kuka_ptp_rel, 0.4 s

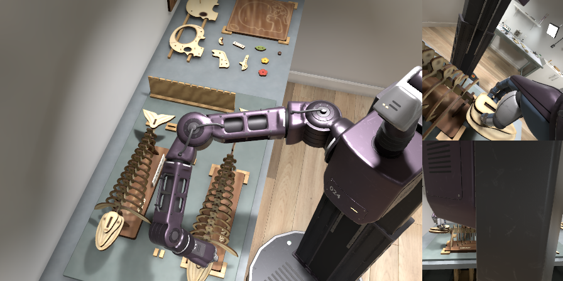R joints 86 42 -113 83 125 -72 -100, 434 -173 159, -3 -12 -99, -63 77 -7, 25, tips 13 18 104, 21 57 105, 4 54 104, -9 36 47, -18 35 43. Torso joints 794. Base. Camera 672 164 1289, -36 -46 -81, -79 62 0

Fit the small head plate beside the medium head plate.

PTP_REL {A1 0.53, A2 -4.58, A3 -3.00, A4 -5.54, A5 3.15, A6 -4.42, A7 0.63}
GRIP(10.8)
SET_thumb({thumb_x -0.4, thumb_y 1.0, thumb_z -0.7})
SET_torso({t1 1.2})
